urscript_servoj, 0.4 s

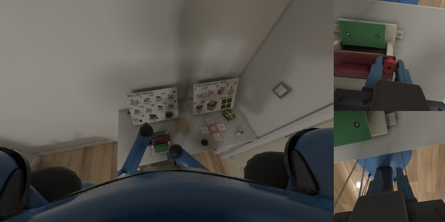R joints -46 -22 114 0 -92 38, 229 -60 93, 0 0 -100, 14 -99 0, 28. L joints -25 -11 112 0 -101 -152, 340 95 130, 0 0 -100, -6 100 0, 27. Torso joints 830. Base. Camera 99 -4 941, 53 -3 -85, -6 -100 0
servoj([-0.8079, -0.3894, 1.9903, -0.0031, -1.6008, 0.6655]) # right
rq_move(180) # right
servoj([-0.4333, -0.1889, 1.9487, 0.0002, -1.7615, -2.6523]) # left
rq_move(181) # left
set_torso([0.830])
set_base([0.000, 0.000, 0.0000])

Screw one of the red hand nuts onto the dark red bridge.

servoj([-0.4320, -0.1889, 1.9477, 0.0002, -1.7606, -2.9328]) # left
rq_move(153) # left
set_base([0.000, 0.000, 0.0001])
